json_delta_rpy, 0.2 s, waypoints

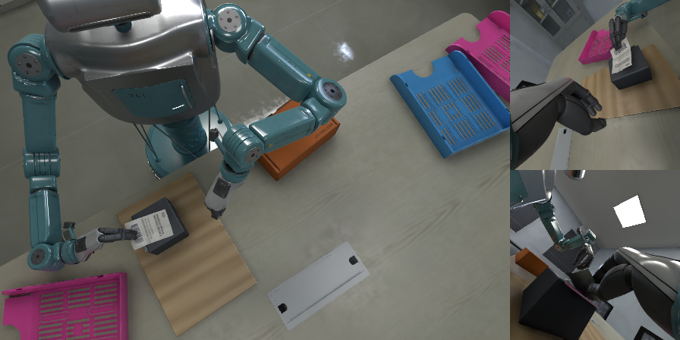R 537 -112 859, -2 88 -47, -1 47 88, 0, tips 15 41 123, 17 52 125, 5 49 125. L 506 145 917, -6 5 -100, -74 66 8, 16, tips 15 -32 124, 21 -62 125, 4 -62 125. Base. Camera 727 187 1744, -33 6 -94, 19 98 0

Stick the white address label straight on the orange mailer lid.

{"right": {"position": {"x": -5.5, "y": 14.7, "z": 23.9}, "rotation": {"roll": -0.1, "pitch": -0.1, "yaw": -0.5}, "thumb": {"thumb_x": 3.0, "thumb_y": 22.9, "thumb_z": -11.0}, "index": {"index_x": 2.2, "index_y": -16.9, "index_z": -8.9}, "middle": {"middle_x": 0.0, "middle_y": -9.4, "middle_z": -5.3}}, "left": {"position": {"x": 2.4, "y": -62.5, "z": 0.5}, "rotation": {"roll": 0.2, "pitch": 0.1, "yaw": 1.8}, "thumb": {"thumb_x": 0.1, "thumb_y": 0.2, "thumb_z": 0.0}, "index": {"index_x": 0.0, "index_y": -0.2, "index_z": 0.1}, "middle": {"middle_x": 0.0, "middle_y": 0.2, "middle_z": 0.2}}, "base": {"forward": -0.3, "left": 0.5, "turn_left": 0.0}}
